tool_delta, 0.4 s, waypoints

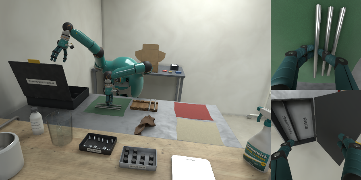R -537 261 1242, -29 93 -20, -16 -26 -95, 120, tips 0 -69 145, 12 68 147, -12 68 146. L -188 603 1247, 0 100 0, -16 0 -99, 8, tips 0 13 145, 12 -12 147, -12 -12 147. Base. Camera 621, 1 36 93, 100 -3 0

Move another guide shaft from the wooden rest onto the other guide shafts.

R500500500t500500500i500500500m500500500 L500507499500500500492t500496499i500503498m500503498 B500500500
